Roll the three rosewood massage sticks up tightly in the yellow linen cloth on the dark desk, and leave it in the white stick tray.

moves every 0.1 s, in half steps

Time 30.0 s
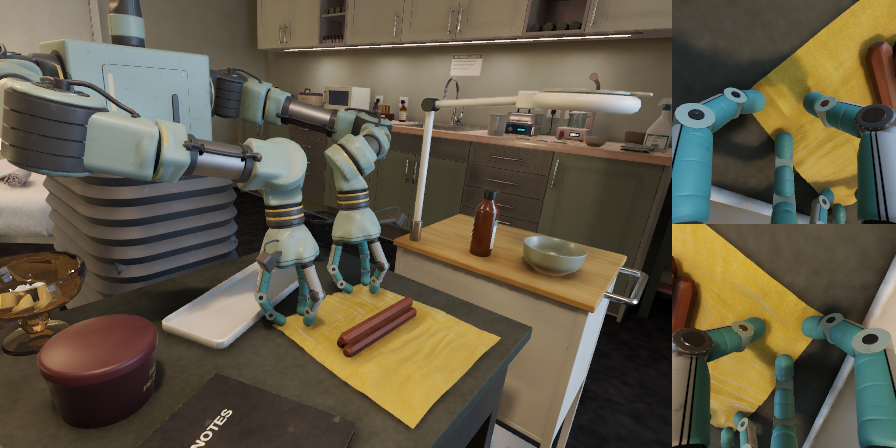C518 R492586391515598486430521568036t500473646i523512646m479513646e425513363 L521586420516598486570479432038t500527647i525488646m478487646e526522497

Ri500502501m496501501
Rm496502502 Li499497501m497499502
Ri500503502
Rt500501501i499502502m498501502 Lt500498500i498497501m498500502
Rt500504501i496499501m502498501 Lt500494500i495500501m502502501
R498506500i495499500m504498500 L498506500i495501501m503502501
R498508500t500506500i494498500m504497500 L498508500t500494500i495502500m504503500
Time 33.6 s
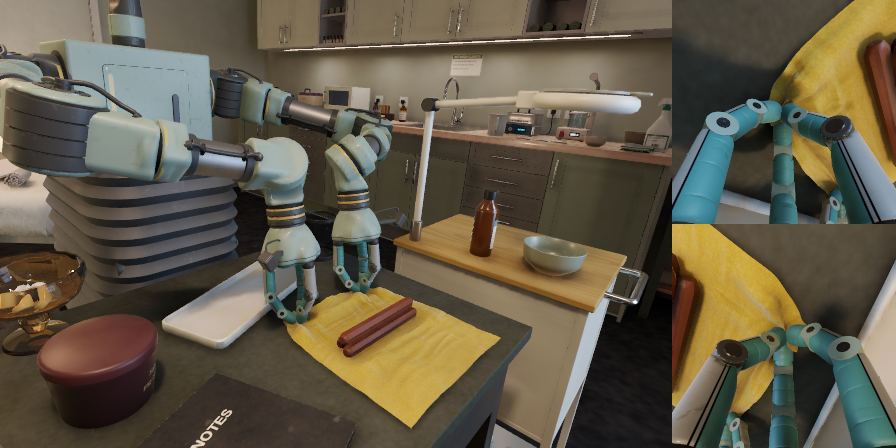C518 R493586391515598486430520568000t500495648i509505647m494503648e425513363 L521586420515598486570479432001t500505647i509495647m492494647e526522497

R501462494 L502462496500500500500
R501464494 L502466496
R500476496 L502476496
L500486498
hold
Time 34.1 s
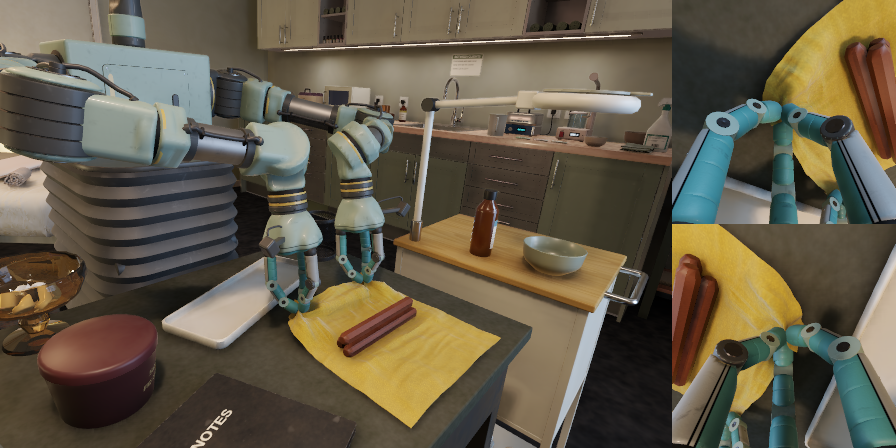C518 R493580390515598486430521568000t500495648i509505647m494503648e425509363 L522581419515598486571479432001t500505647i509495647m492494647e527519496

hold
hold
hold
hold
hold
hold
hold
hold
hold
hold
hold
hold
hold
hold
hold
hold
hold
hold
hold
hold
hold
hold
hold
hold
Lm527517479
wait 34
R487496511 L487496511
R476496519 L475496521
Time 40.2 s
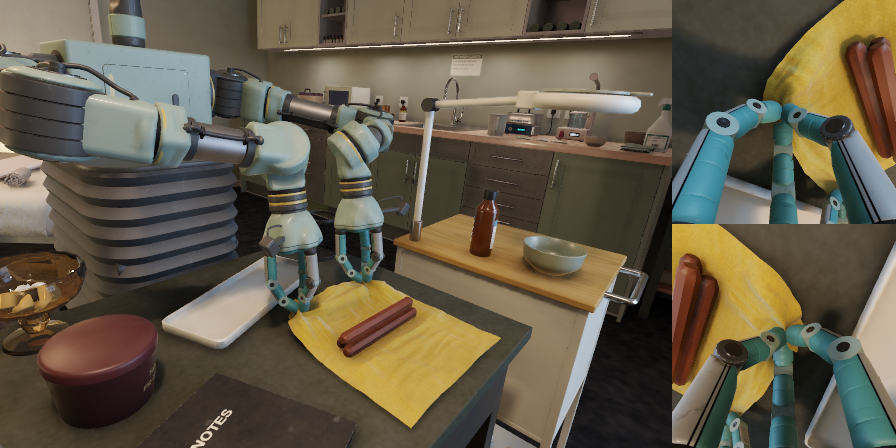C518 R493580391515598486430521568000t500495648i509505647m494503648e425509363 L521581420515598486571479432001t500505647i509495647m492494647e527519496

R462494532 L462494534
R453494541 L453494541
R449494545 L449492543
R449494545 L451494543
R456496537 L456494537
